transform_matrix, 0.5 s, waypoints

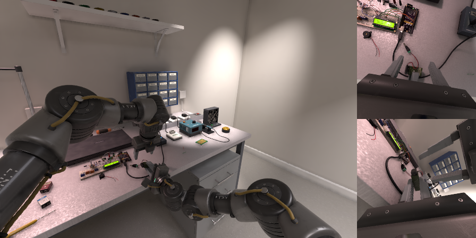R 691 238 788, 71 71 1, 21 -22 95, 16. L 715 266 835, 33 33 -88, 71 -71 0, 66. Camera 143 14 1219, 93 14 -33, 15 -99 0
right matrix: -0.675 0.215 0.706 0.691 0.670 -0.222 0.708 0.238 0.309 0.951 0.006 0.788; gripper: 0.016
left matrix: 0.627 0.706 0.331 0.715 0.624 -0.709 0.329 0.266 0.467 0.000 -0.884 0.835; gripper: 0.066

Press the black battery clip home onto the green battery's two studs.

right matrix: -0.708 0.002 0.706 0.692 0.706 -0.007 0.708 0.237 0.007 1.000 0.003 0.788; gripper: 0.000
left matrix: 0.627 0.705 0.331 0.705 0.624 -0.709 0.329 0.255 0.467 0.000 -0.884 0.815
